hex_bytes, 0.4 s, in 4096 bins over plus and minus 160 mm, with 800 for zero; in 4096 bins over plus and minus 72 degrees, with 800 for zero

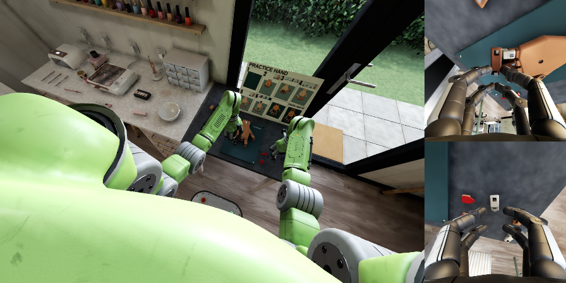R 366 745 278, 0 99 -14, 100 0 -2, 27, tips 19 -22 146, 18 22 146, -18 21 146, -18 -22 146. L 127 720 377, 18 95 -24, 77 2 64, 12, tips 19 15 146, 18 -13 146, -18 -5 146, -18 4 147. Base. Camera 794, 0 90 44, 100 0 0

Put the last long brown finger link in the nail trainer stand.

800805802800800800C9080080080080080080080080080080080080065885E88D9897DDC7DFEF800800800800800800800800800800800800800800800
